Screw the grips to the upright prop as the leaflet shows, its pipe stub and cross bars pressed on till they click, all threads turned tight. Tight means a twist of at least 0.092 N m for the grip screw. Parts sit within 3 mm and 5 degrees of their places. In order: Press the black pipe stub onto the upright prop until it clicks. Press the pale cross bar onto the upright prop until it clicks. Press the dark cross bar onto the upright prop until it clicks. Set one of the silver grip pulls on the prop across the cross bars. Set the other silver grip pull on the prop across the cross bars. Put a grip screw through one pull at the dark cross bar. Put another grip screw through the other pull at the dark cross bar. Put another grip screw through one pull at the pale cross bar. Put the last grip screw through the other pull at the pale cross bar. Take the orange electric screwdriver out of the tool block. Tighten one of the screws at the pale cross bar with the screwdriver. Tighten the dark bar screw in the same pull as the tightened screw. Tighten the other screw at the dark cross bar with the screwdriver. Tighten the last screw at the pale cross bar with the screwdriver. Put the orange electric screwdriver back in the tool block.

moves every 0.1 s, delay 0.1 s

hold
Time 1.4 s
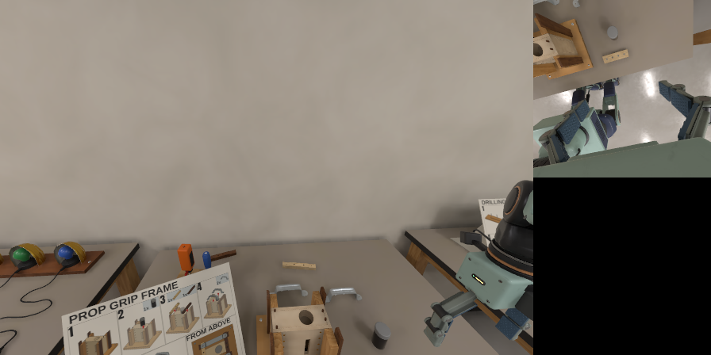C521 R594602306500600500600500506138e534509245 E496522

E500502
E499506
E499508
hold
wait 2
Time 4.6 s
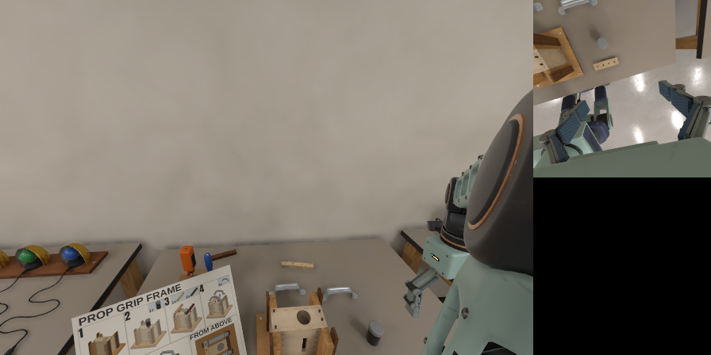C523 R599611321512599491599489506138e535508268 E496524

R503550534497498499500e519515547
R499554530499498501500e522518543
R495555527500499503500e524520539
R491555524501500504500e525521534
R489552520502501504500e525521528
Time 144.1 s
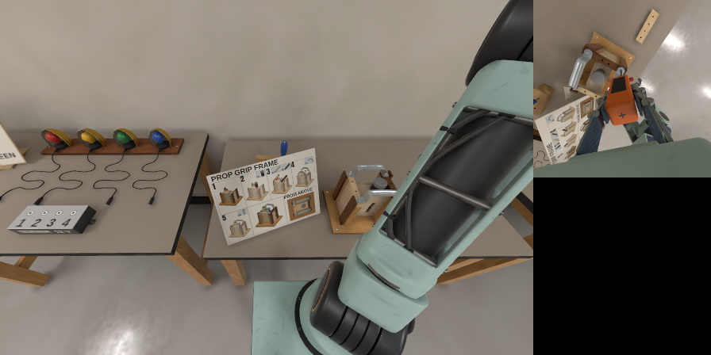C550 R616600344490599492570501429041e556509296 E500550

hold
hold
R500500500500500500500
R500499500500496500500
R500498500500494500500
R500497500500496500500
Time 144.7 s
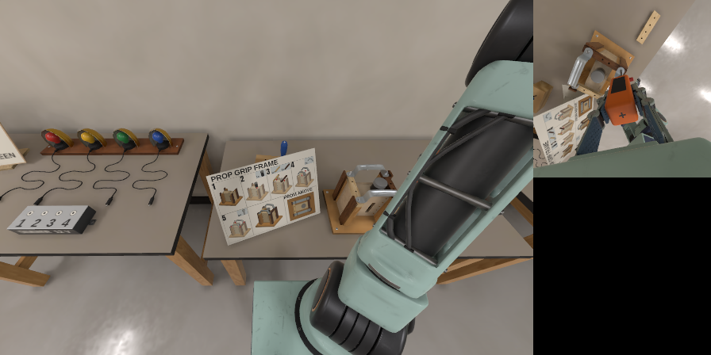C550 R616600344490599492573501432041e556510296 E500550

R500495500
R500494500
R500495500
R500497499
hold
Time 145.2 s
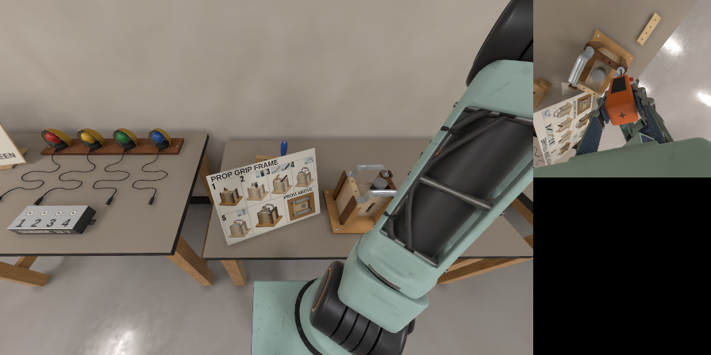C550 R616598344491599492575501434041e556509296 E500550

hold
hold
R500488501
R500475503
R500465512
R499463523
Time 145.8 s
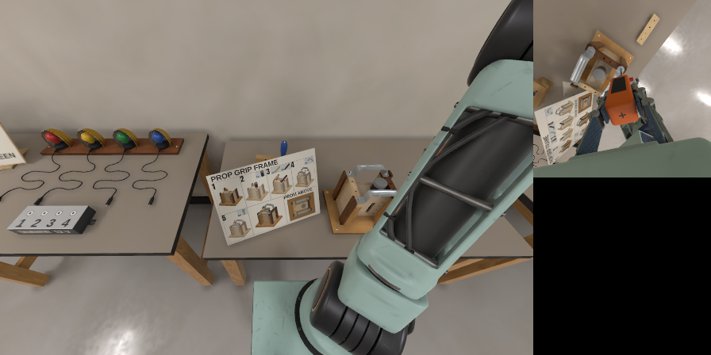C550 R617593345491599492575501434041e556509295 E500550

R499469535500499500500
R499479543
R500497546
R500515544
R500527534
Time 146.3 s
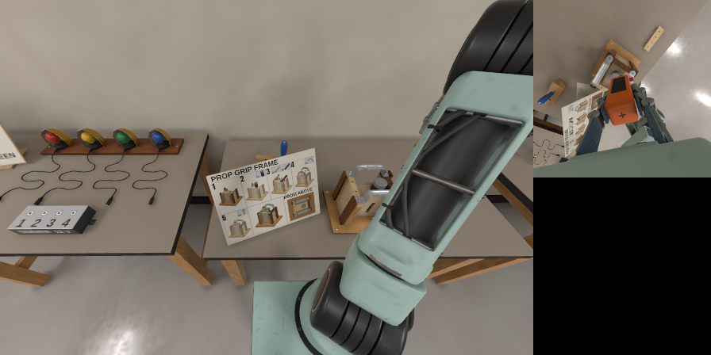C550 R616580363491599491575501434041e561518307 E500550

R500532523
R500527511
R500518503
R500508500
hold
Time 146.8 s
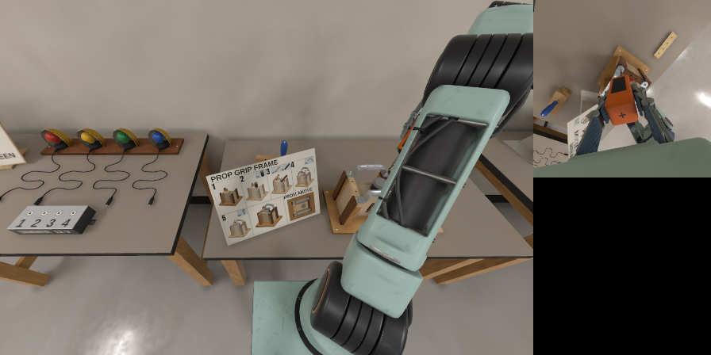C550 R616594374490599491575502434041e564525314 E500550

hold
hold
R499500499
R498503499
R498505500501501499500
R500506500
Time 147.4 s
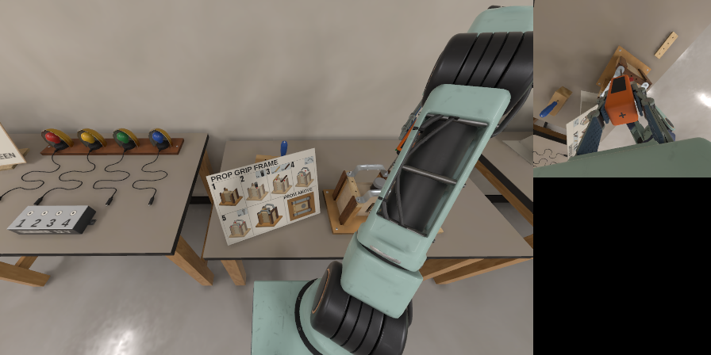C550 R616596374491599492575502434041e563524314 E500550

R500505499
R500506500
R500507501
hold
R500506501
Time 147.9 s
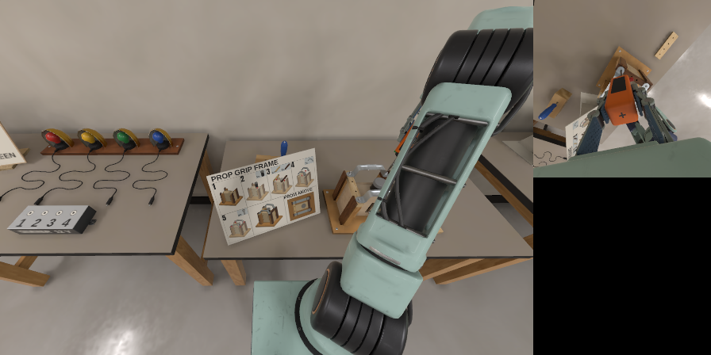C550 R616597374492599492575501434041e563524315 E500550

R500506501500501501500
hold
hold
hold
R500506500
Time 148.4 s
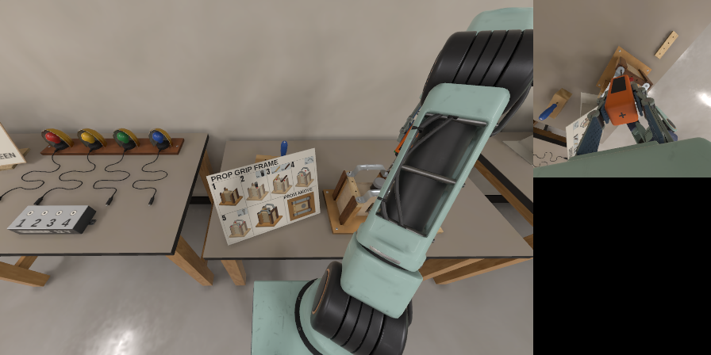C550 R616597374491599492574501433041e563524315 E500550

hold
hold
hold
R500506501
R500506501500501500500
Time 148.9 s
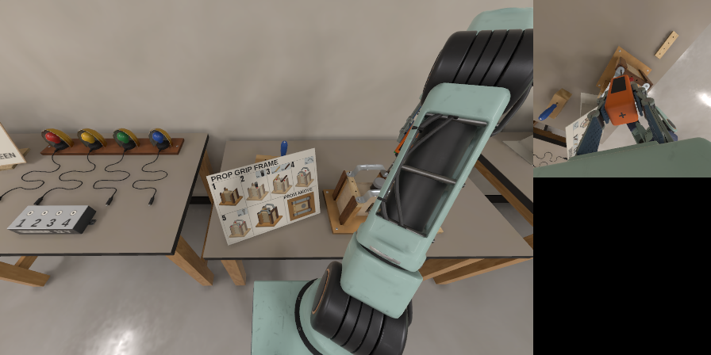C550 R616598374491599492574501433041e563524315 E500550

hold
hold
hold
R500506500
hold
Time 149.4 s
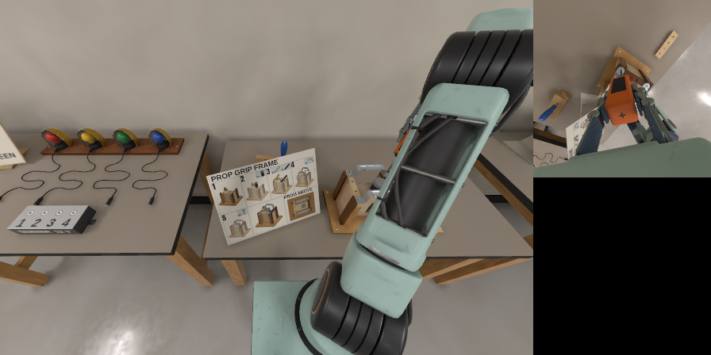C550 R616598375492599492574501433041e563524315 E500550

hold
R501506501500501501500
hold
R500506500
hold
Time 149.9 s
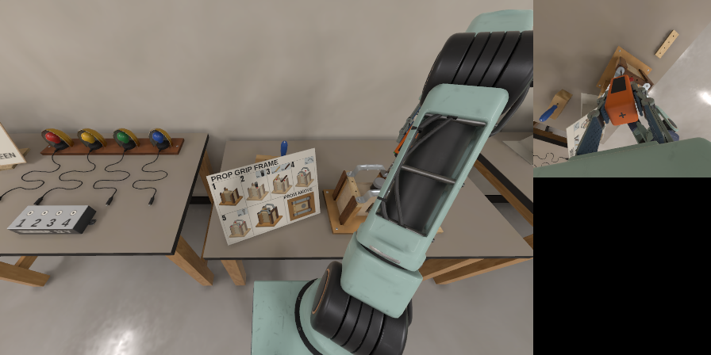C550 R616598375491599492573501432041e563524315 E500550

hold
R500506500
hold
hold
R500506501500501500500
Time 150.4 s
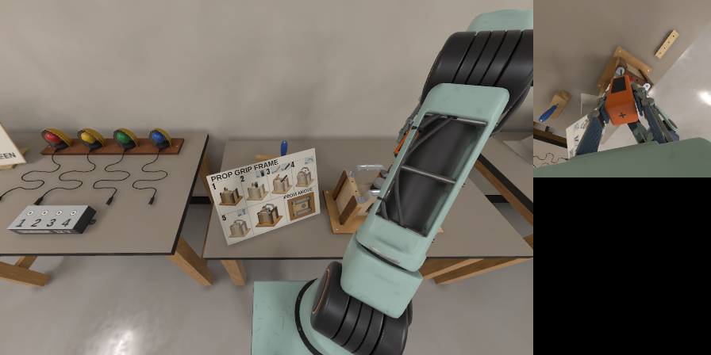C550 R616599374491599492573501432041e563524315 E500550

hold
hold
R501506500
hold
R500506500
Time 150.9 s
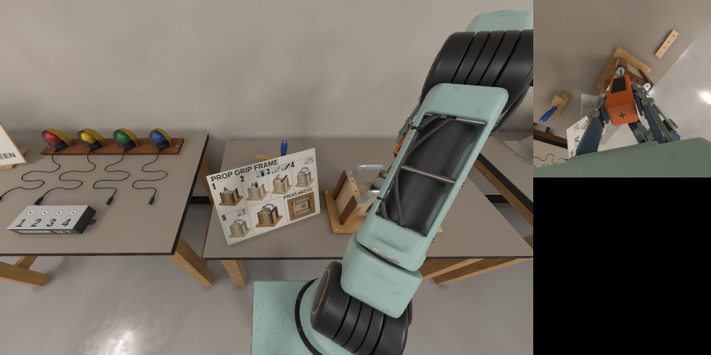C550 R616599375491599492573501431041e563524315 E500550

hold
R500506500500501501500
hold
hold
R500506500
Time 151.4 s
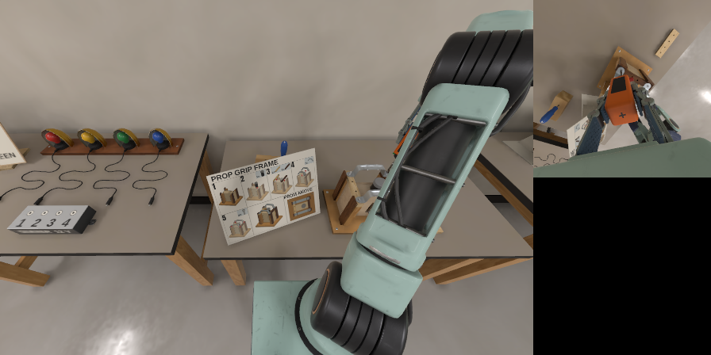C550 R616600374491599493572501431041e563524315 E500550

hold
hold
R500505501500501500500
R500506501
hold
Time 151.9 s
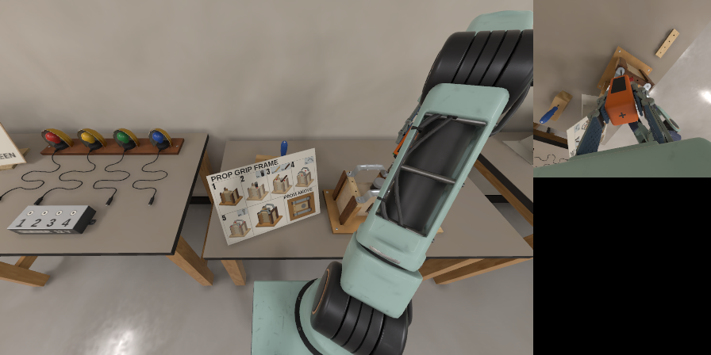C550 R616600375491599492572501431041e563524315 E500550

hold
hold
hold
R501507500
hold
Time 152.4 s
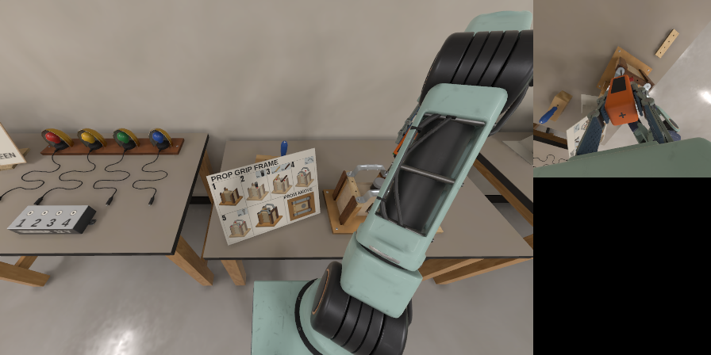C550 R616600375492599492573501431041e563525315 E500550

R501506500
R501500501500500500500
hold
hold
hold
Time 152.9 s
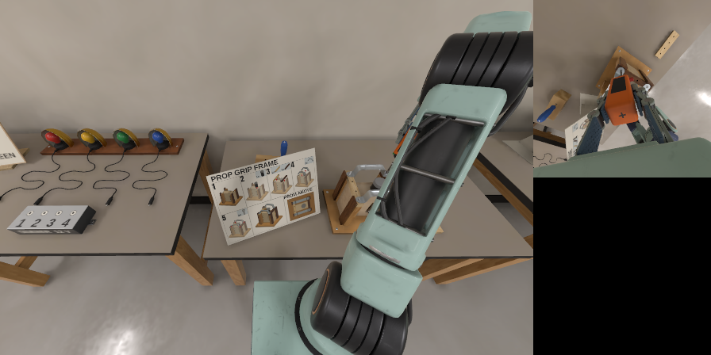C550 R616600375491599491574501433041e563525315 E500550

R500500500
hold
R500499500500497500500
R500499500500493500500
R500497500
R500496500
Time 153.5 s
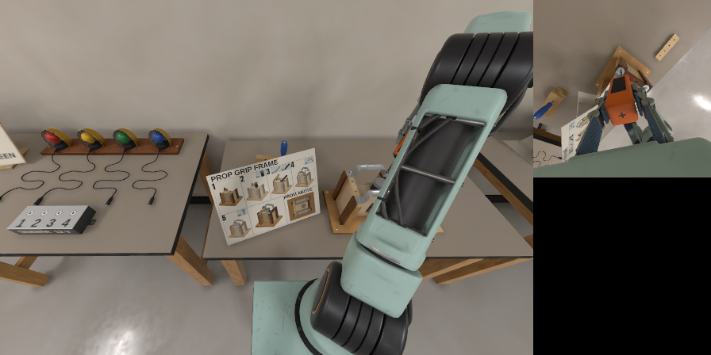C550 R616600375492599491578501437041e563525315 E500550

R500494500
R500494500
hold
hold
hold
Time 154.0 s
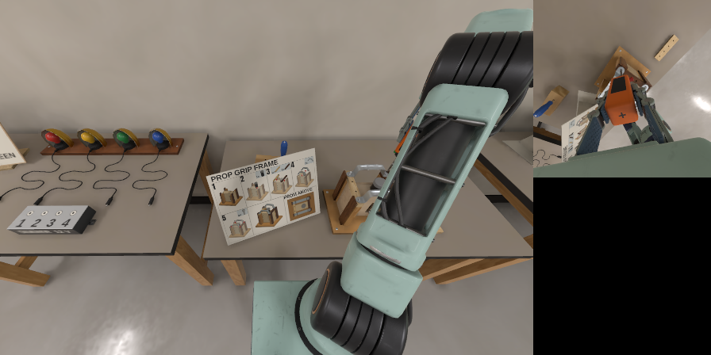C550 R616598375492599491578501438041e563525315 E500550

R500487500
R499475500
R495464499
R488461499
R472470500
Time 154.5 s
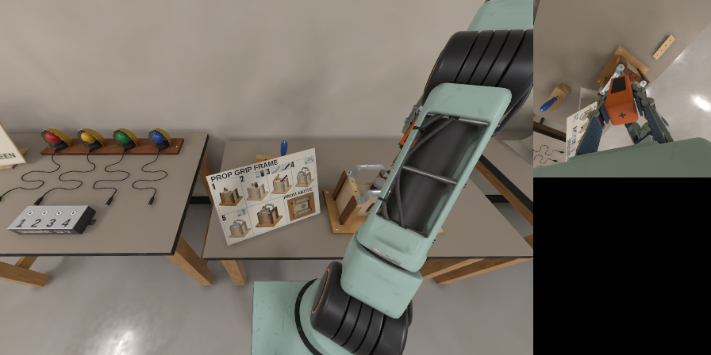C550 R615587374492599491578501438041e563524314 E500550

R457483500
R450491499
R449493499
R452501499501500501500
R457511499
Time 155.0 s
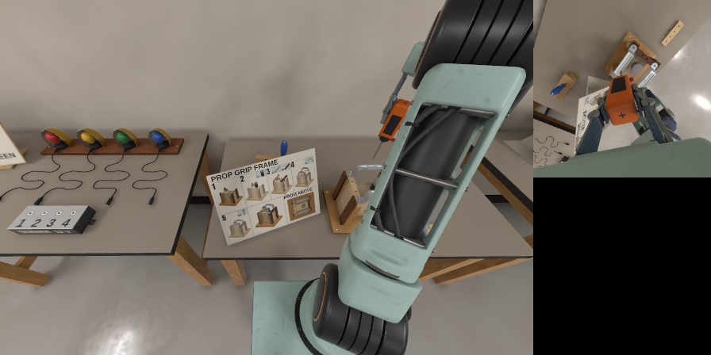C550 R589580375493599492578501438041e548512305 E500550

R471525499
R485534500
R495530500
R499518500
R500507500
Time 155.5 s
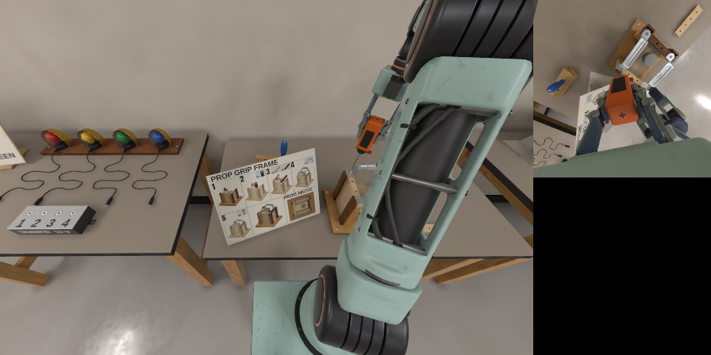C550 R580594374492599492578501438041e544510303 E500550

hold
hold
hold
R500500499
R500503499
R500505499499500501500
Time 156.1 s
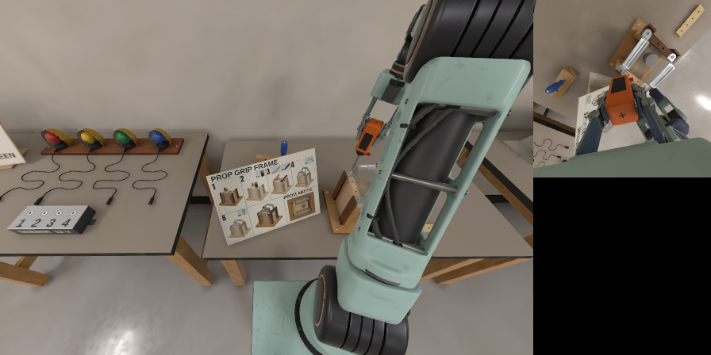C550 R580595374492599492578501438041e544511304 E500550

R500505500
R500506500
R499506500
R499506499500501500500
hold
